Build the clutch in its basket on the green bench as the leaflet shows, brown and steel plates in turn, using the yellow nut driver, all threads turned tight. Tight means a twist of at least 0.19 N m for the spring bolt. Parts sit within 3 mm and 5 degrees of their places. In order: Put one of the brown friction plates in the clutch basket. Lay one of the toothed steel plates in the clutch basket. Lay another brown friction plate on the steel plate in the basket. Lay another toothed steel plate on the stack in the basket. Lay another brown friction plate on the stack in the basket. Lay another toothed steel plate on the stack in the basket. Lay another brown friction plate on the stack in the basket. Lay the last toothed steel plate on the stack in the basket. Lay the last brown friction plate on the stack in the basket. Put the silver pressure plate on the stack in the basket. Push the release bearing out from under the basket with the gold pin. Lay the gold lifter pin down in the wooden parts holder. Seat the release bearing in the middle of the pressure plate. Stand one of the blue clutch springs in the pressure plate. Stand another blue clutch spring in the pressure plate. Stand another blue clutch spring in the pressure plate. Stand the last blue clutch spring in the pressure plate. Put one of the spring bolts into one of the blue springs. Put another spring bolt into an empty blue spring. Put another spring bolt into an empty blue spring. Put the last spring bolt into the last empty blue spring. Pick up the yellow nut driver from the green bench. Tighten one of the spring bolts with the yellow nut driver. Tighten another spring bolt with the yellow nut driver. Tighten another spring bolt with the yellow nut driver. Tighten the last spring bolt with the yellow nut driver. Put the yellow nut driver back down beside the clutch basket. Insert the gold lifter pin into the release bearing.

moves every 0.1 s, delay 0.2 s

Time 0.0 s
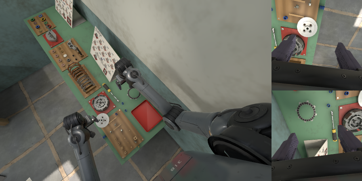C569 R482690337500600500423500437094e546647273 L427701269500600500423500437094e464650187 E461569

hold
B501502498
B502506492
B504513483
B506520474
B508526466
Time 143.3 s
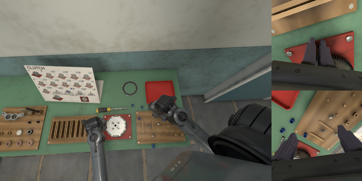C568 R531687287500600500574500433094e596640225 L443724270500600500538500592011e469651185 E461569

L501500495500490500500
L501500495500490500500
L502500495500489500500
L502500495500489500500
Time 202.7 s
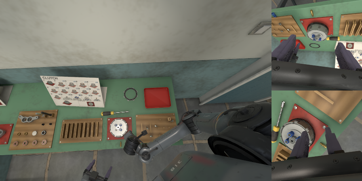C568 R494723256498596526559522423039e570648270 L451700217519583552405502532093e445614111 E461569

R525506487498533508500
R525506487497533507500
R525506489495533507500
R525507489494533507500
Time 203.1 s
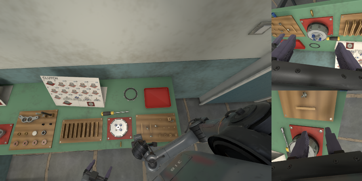C568 R506726250499597523511523403039e580649258 L451700217519583552405502532093e445614111 E461569

R526507488494533506500
R525507488494532505500
R524507488492532504500
R525508488491532503500
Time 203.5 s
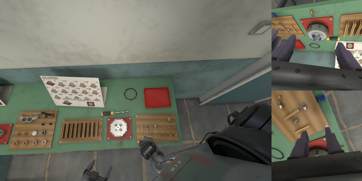C568 R517729245500599514461513409039e594644241 L451700217519583552405502532093e445614111 E461569

R525508489491531501500
R518512492493524501500
R509517496497512500500
R504515498499504500500
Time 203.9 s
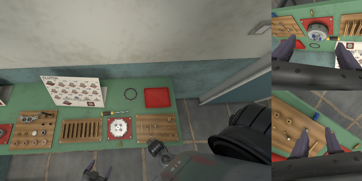C568 R527733241500600501425501434039e600635223 L451700217519583552405502532093e445614111 E461569

hold
hold
hold
R499500500500501500491
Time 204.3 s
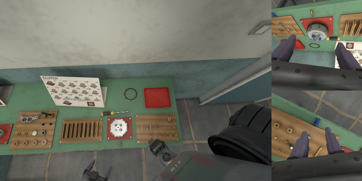C568 R528737240500600500423500437039e599635220 L451700217519583552405502532093e445614111 E461569

R500504499500504500500
R500508499500508500500
R500512497500513500500
R499515496500518500500
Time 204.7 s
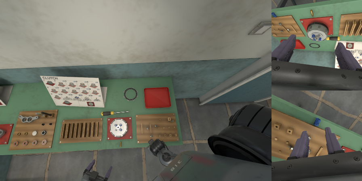C568 R528739240500600500419500442039e597635218 L451700217519583552405502532093e445614111 E461569

R500516496500520500500
R500517496500519500500
R500517496501519500500
R499516496501519501500
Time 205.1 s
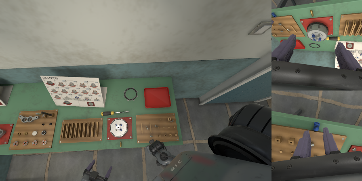C568 R528746238501600500406501467030e590634211 L451700217519583552405502532093e445614111 E461569

R500516496500517501500e488502497
R501517497500514500500e493506505
R500517500500509500500e493507507
R499516499500504500500
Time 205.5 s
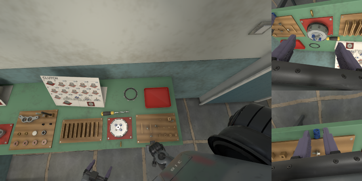C568 R528753237500600500400500492030e584635210 L451700217519583552405502532093e445614111 E461569

R500512499500502500500
R500508500500500500469
R500504501
R500501500500500500500
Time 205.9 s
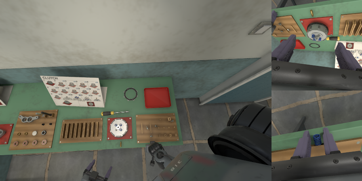C568 R528759237500600500400500496030e581637212 L451700217519583552405502532093e445614111 E461569

hold
hold
hold
hold
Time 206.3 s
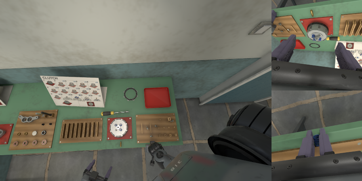C568 R527759237500600500400500496016e581637212 L451700217519583552405502532093e445614111 E461569

hold
R500490500 L504501515501497495460
R500479501 L510501532503493488460
R501470505500496500500 L516502550504490482460
R499464508499491500500 L519503561503489477500
R496465515499482500500 L521503567500490475500
